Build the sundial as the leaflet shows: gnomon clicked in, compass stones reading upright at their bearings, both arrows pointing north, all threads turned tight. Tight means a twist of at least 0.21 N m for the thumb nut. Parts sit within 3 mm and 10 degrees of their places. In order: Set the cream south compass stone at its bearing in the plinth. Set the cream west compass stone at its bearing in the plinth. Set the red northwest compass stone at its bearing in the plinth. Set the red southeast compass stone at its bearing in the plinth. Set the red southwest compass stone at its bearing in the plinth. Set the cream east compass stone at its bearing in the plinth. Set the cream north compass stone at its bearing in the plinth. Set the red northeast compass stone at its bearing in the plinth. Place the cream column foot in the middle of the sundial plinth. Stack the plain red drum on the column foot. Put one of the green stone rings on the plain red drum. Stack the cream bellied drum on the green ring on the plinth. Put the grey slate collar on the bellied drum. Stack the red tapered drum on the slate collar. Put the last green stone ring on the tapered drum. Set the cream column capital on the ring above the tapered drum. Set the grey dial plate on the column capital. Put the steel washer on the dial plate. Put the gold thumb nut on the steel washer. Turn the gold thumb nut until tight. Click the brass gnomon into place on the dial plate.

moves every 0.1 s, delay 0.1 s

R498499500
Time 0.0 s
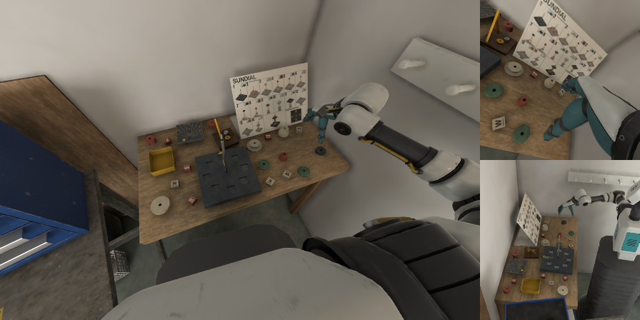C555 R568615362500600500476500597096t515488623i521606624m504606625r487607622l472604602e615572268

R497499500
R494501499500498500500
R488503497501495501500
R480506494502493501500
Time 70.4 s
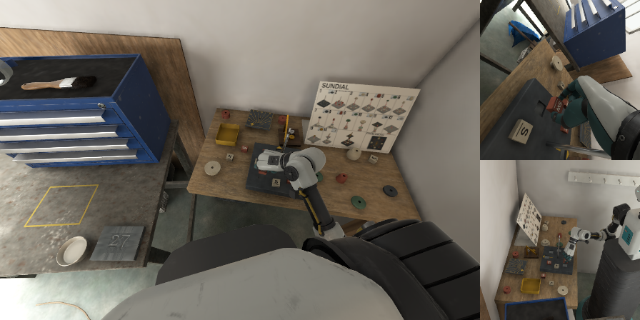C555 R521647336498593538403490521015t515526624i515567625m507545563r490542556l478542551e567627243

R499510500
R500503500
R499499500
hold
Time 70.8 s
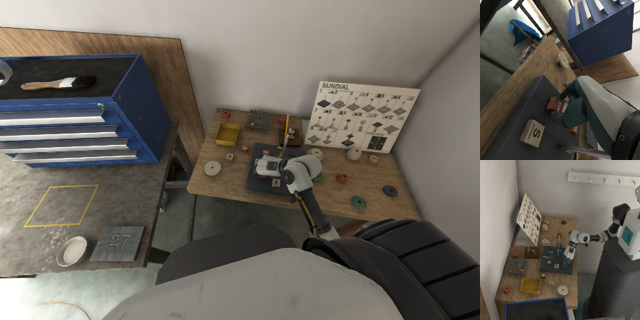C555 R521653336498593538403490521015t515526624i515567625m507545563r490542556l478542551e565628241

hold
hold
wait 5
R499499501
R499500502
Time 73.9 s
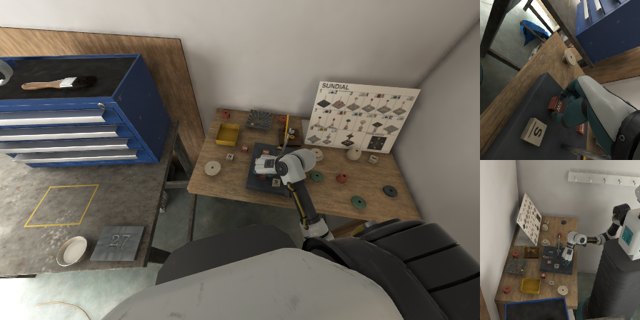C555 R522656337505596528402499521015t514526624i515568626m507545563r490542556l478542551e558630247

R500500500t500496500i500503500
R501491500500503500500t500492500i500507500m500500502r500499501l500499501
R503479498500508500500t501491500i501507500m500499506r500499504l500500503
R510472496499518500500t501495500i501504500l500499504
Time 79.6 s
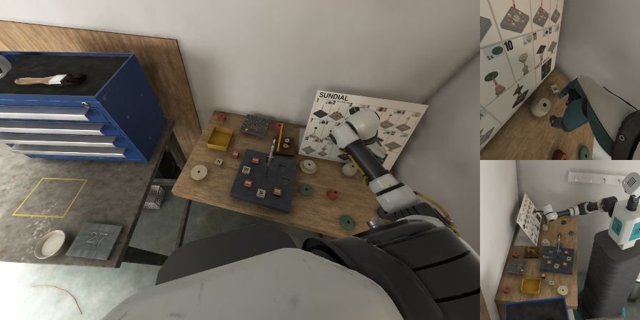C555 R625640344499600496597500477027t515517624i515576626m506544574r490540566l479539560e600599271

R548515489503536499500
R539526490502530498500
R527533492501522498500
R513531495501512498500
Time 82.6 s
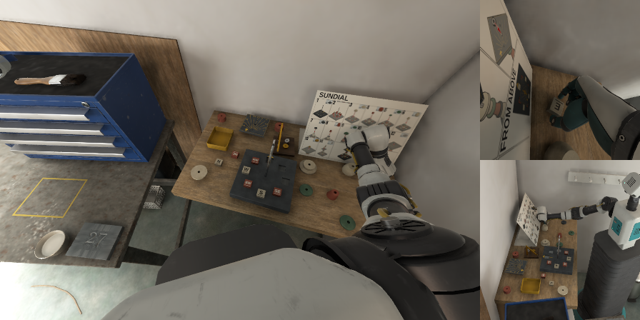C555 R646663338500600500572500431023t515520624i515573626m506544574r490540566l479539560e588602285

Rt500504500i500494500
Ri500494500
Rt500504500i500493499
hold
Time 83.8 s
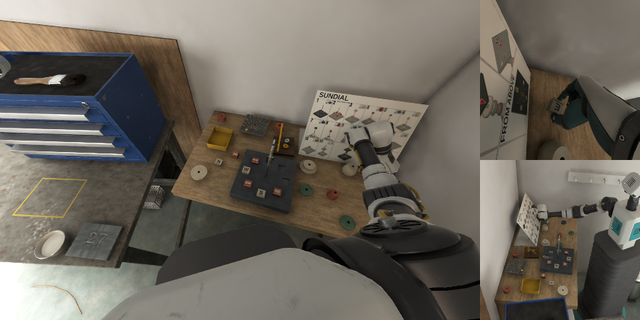C555 R645655338500600500574500433015t515524624i515565625m506544568r491540560l479539555e591601282

R484438509499477500500m500500497r499501497l500501498
R476439513499470500500
R468444518498465500500
R462452521498463500500m500501498r500501499l500501499
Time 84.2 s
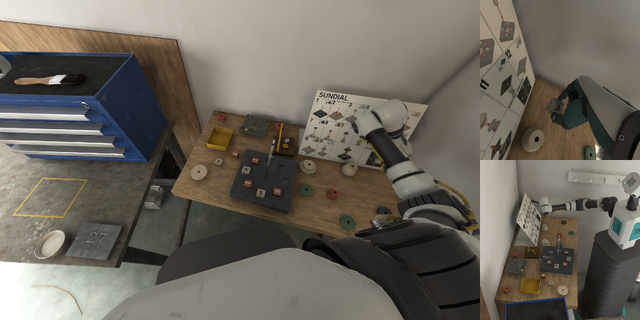C555 R638632343501600499592498461015t515524624i515565625m506544565r490541557l479540553e603592273

R459462524499462499500
R457471526499462499500
R456477527499462499500r500501499l500501499
R456481528500463500500
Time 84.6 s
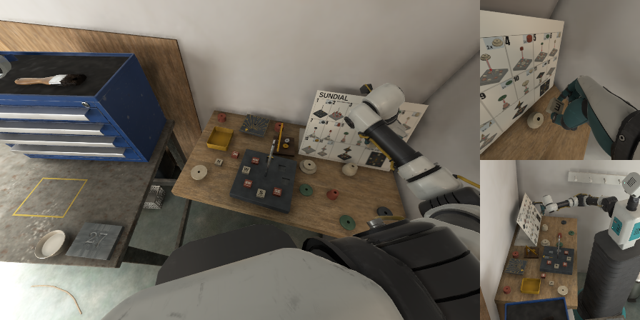C555 R620617354504600498598497519016t515524624i515565625m506545563r490542557l478541552e608586271

R457482527500463499500
R457483526500463499500
R457483526500463499500
R457483526501462499500
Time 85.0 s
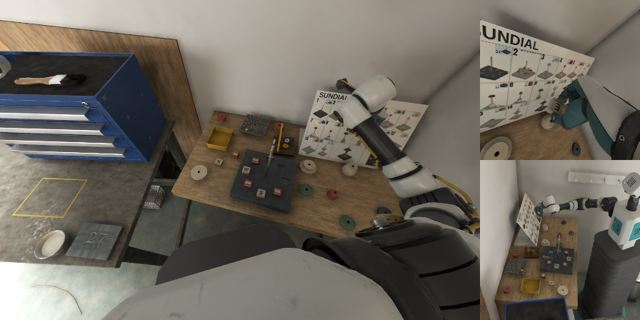C555 R604611364506600500576496565016t515524624i515565625m506545563r490542556l478542551e602592275

R456482527501462498500
R456482527501462498500
R454482528501463499500
R453481529501462499500
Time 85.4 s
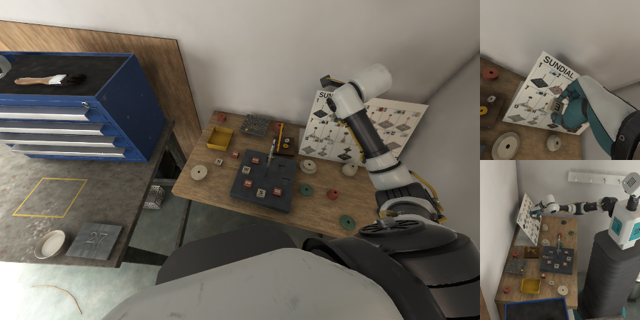C555 R589605374507600504539494592016t515524624i515565625m506545563r490542556l478542551e596597280

R450480530501462499500
R448480531501464499500
R445480533502466499500
R447483532502472499500
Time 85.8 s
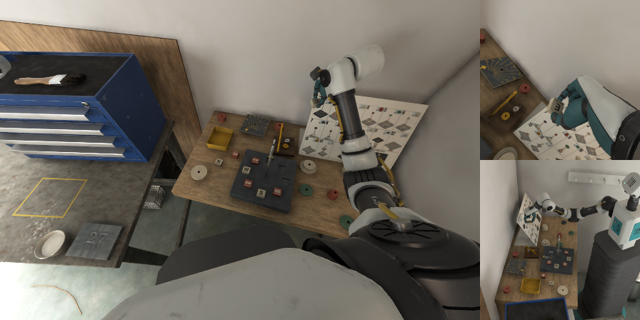C555 R569598387505600508490493599016t515524624i515565625m506545563r490542556l478542551e580600294

R453488528501479500500
R464496521501487500500
R477503512
R488506505
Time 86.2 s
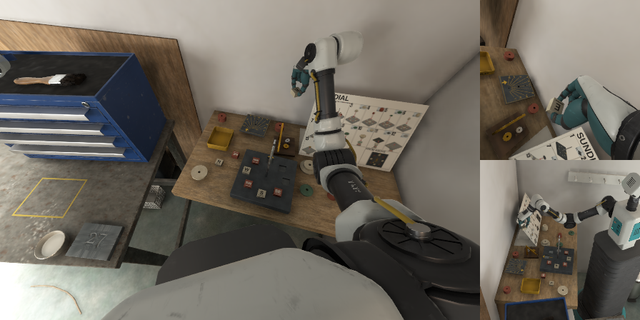C555 R552595397503599510464492593016t515524624i515565625m506545563r490542556l478542551e561597308

R495503501
hold
hold
hold
B497497506
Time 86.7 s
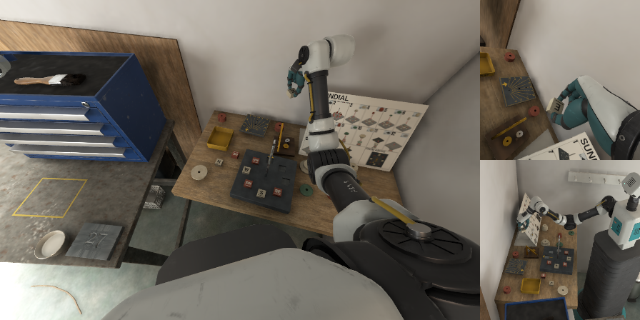C555 R550597399503599510464491593016t515524624i515565625m506545563r490542556l478542551e558598308

B492492519
B486485534
B481479547
B476474558
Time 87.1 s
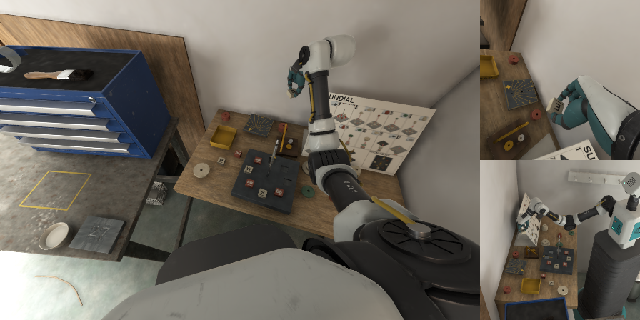C556 R551597398503599510464491593016t515524624i515565625m506545563r490542556l478542551e560598308

B473470567
B470467573
B470466575
B470467574
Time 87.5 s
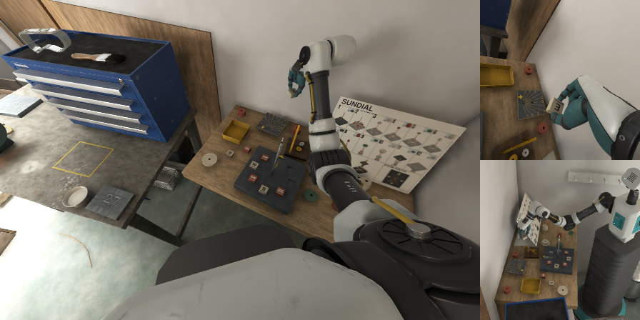C555 R551597399503599510464491593016t515524624i515565625m506545563r490542556l478542551e558598309

B473469569
B475472562
B479477552
B484482540
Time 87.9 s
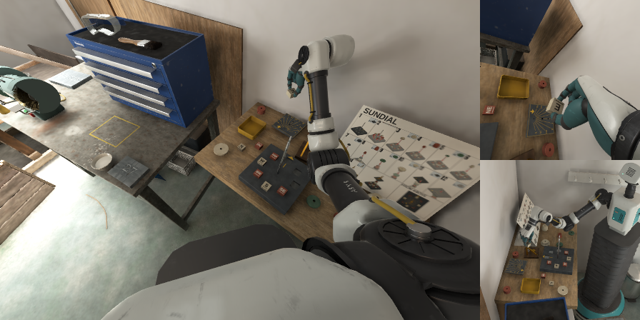C555 R550597399503599511464491593016t515524624i515565625m506545563r490542556l478542551e557598309

B490489526
hold
hold
hold
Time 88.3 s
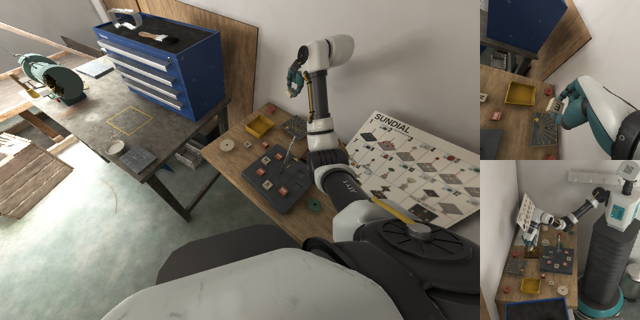C555 R549597399503599511464491593016t515524624i515565625m506545563r490542556l478542551e556598309

Rt501521494r500501500
hold
hold
hold
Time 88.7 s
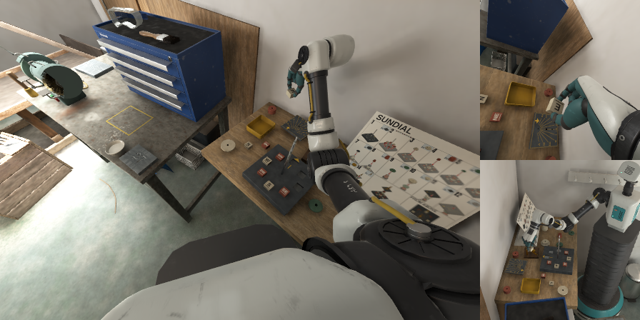C555 R550597399503599510464491593016t514524624i515565625m506545563r490543556l478542551e558598308

hold
hold
R502503492
R508508483500499500500
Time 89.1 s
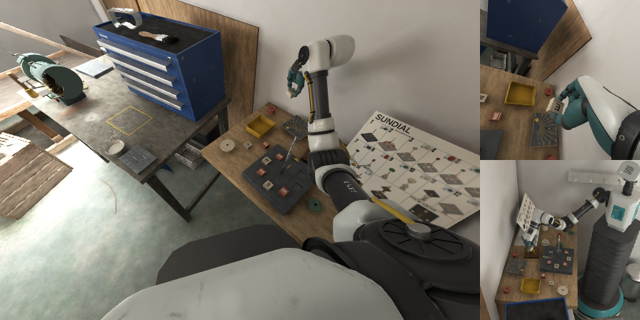C555 R550597399503599510464491593016t514524624i515565625m506545563r490543556l478542551e557598308

R517517471500492500500
R523522463501484500500
R526528456501475500500
R525529453500468500500
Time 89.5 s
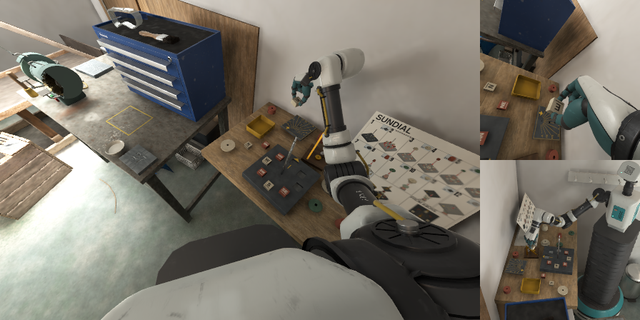C555 R556603389502599511455491589016t514524624i515565625m506545563r490543556l478542551e573602298

R521527455500465500500
R516525458500464500500
R511524460500464500500
R508523461500465501500
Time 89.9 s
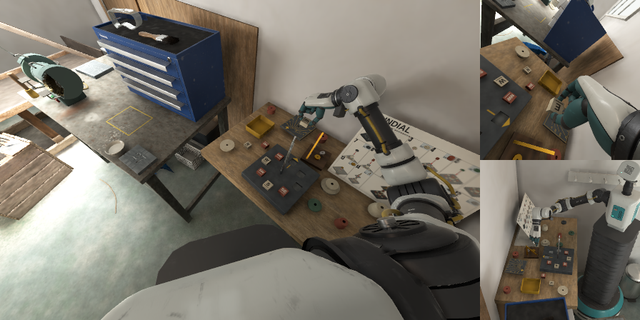C555 R564615372498599512420491560016t514524624i515565625m506545563r490543556l478542551e602590279

R505523462500464501500
R503524462501464501500
R499524461501464501500
R495524460500464500500
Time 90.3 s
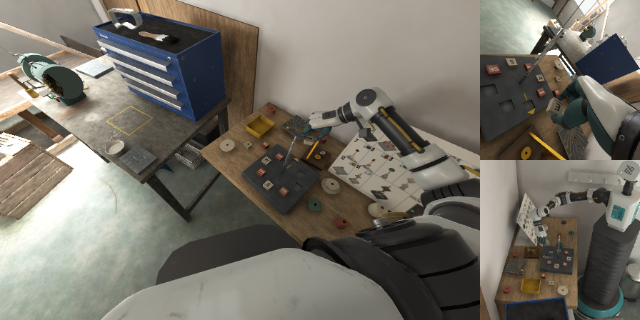C555 R567625357492599510402491515016t514524624i515565625m506545563r490543556l478542551e609581274

R491524459500464500500
R488526458500464500500
R486528456500465500500
R484531456500467501500
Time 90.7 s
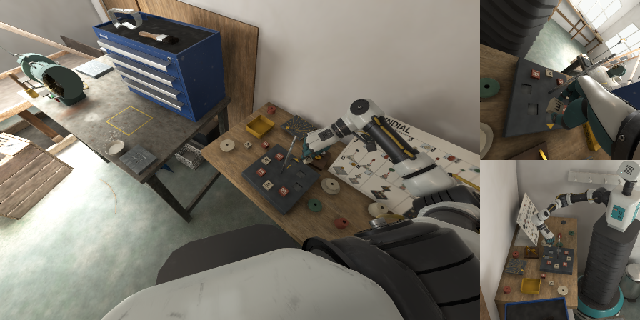C555 R564635341488599506406491467016t514524624i515565625m506545563r490543556l478542551e607587272

R486532460500473501500
R488529468500481500500
R492523480500489500500
R496517490
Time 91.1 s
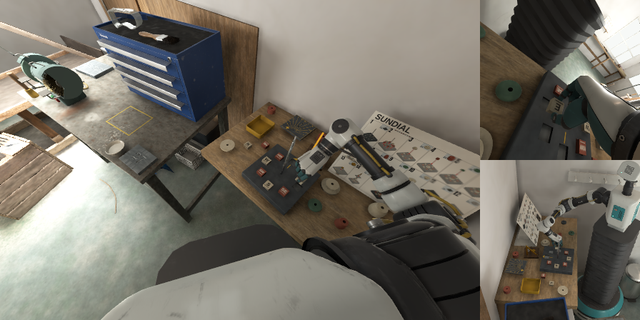C555 R558649324486599501426490433016t514524624i515565625m506545563r490543556l478542551e600600266

R498509496
hold
hold
hold
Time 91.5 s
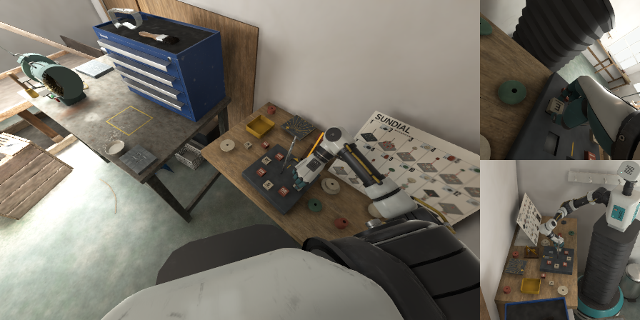C555 R558653322485599501428490432016t514524624i515565625m506545563r490543556l478542551e599602265

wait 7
R500499501
hold
hold
hold
R498499500
R497500500499501499500
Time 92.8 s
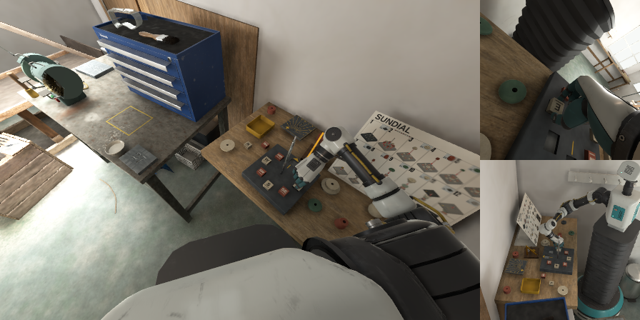C555 R558653323485599501427490432016t514524624i515565625m506545563r490543556l478542551e599602266

R497501500
R497501500
R499501500
R501501500
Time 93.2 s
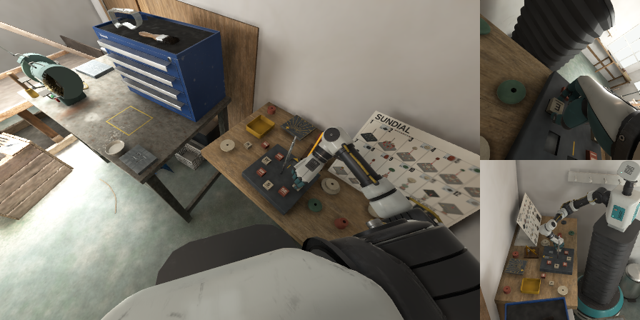C555 R557654323486599500427490433016t514524624i515565625m506545563r490543556l478542551e598603266

R502500500500501499500
R500500500500501495500
R498500500500500490500
R496501500500500489500
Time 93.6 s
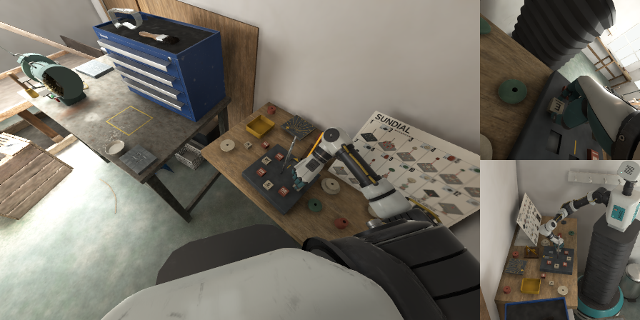C555 R558655323488599500426491433015t514525624i515566626m506545563r490543556l478542551e597604266

R496501500500500491500
R497502500
R498503500
hold
